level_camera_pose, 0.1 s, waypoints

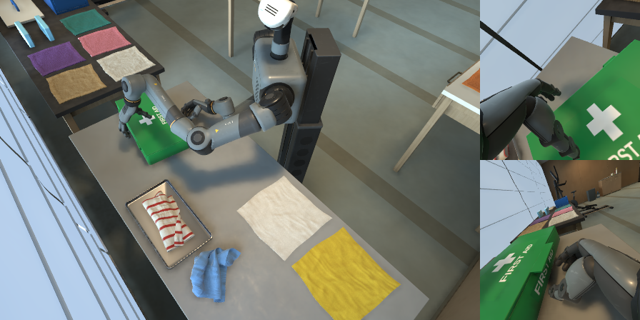R -238 1057 1069, -76 55 -35, -40 2 92, 40, tips 17 18 124, 26 75 125, 6 75 125, -15 76 121. L -425 978 933, 31 94 17, 84 -35 42, 96, tips 17 13 122, 29 -106 123, 6 -107 125, -18 -107 121. Base. Camera 1106, 2 80 60, 100 -3 0
R441764517424555465460502592040t500500500i500500500m500500500r500500500 L394744483531594517584465542096t500500500i500500500m500500500r500500500 B500500500

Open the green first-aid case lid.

R440765517424555464463508592040 L394748484533593518582463543096i500499500m500499500 B499500500
